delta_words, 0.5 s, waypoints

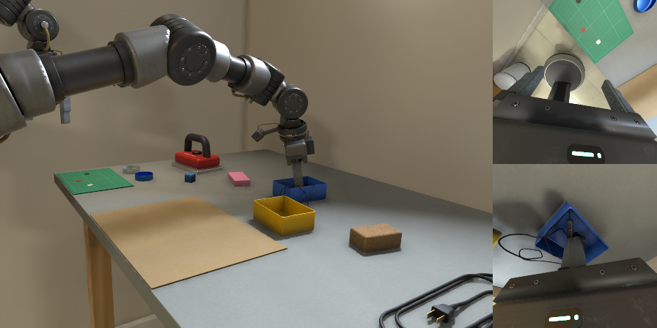R 136 266 935, 18 97 14, 2 -15 99, 0. L -481 120 953, 0 100 0, 93 0 -37, 110. Camera 1153, 1 23 97, 100 -3 0

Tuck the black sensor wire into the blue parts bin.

R down 2 tipnear 11 ccw 61 tipright 9 L right 0
